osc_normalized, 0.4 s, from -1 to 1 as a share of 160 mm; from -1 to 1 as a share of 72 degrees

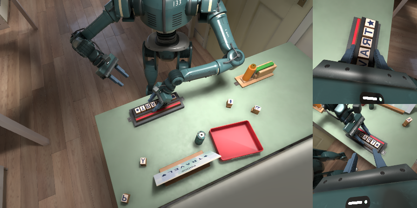R 453 -179 219, 19 64 -74, 96 -28 1, 45. L 497 -45 63, 30 -56 -77, -88 -47 0, 55. Base. Camera 951 71 884, -49 -10 -87, -9 99 -7

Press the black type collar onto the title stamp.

[0.000, 0.000, 0.000, 0.000, 0.000, 0.000, 0.17, 0.003, 0.000, -0.067, 0.009, 0.005, 0.000, 0.18, 0.000, 0.000, 0.000]
